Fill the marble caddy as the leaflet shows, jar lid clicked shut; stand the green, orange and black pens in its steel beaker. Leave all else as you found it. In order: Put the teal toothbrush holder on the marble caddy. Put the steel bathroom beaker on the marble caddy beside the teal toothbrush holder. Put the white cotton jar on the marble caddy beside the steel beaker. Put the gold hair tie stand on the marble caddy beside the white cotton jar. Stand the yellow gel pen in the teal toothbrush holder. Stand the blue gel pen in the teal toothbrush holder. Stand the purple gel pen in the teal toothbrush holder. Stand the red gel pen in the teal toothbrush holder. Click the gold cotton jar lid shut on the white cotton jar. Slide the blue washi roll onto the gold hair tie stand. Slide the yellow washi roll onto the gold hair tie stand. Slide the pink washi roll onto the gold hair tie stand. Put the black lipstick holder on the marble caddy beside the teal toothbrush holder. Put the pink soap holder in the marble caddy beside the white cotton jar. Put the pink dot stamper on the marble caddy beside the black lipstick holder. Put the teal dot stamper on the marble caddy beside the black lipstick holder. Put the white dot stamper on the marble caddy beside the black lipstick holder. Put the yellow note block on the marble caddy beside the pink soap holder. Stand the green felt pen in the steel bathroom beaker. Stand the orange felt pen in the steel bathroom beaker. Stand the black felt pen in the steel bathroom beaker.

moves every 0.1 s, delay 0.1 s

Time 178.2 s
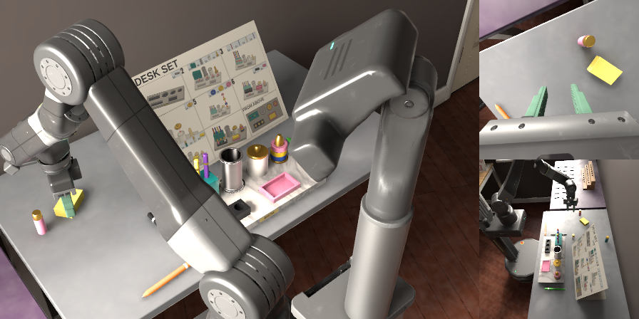C543 R394755491501600500462501593040e437630443

R455507515
R466510512500501501500
R479511507500501501500
R488510503
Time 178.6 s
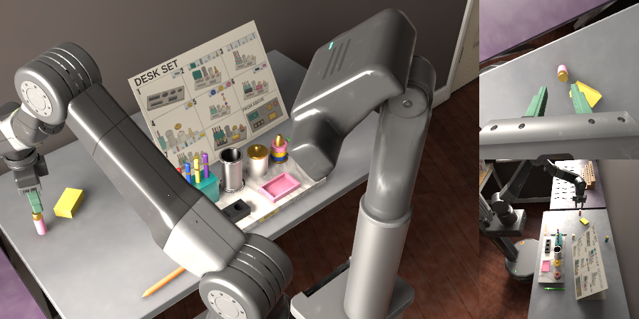C543 R378760497501600500464501593040e428641446

R496506501
hold
hold
R501499500
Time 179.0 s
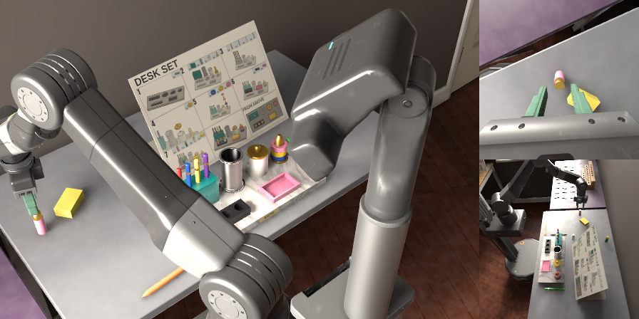C543 R376761497500600500464500593040e426643447

R501501500
R501508500
R502515500
R502523501501501500500
R502527501
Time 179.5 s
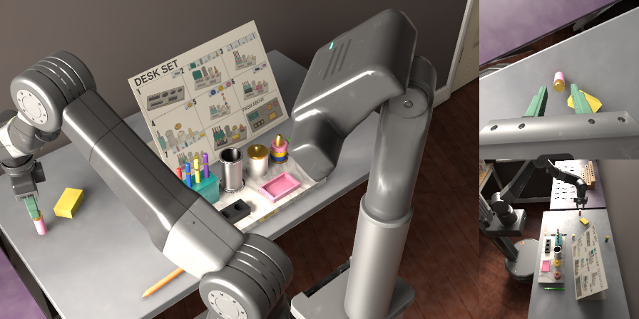C543 R376766497500600500464500593040e424646448

R502523500
R502515500500500500460
R501507499
R501503499
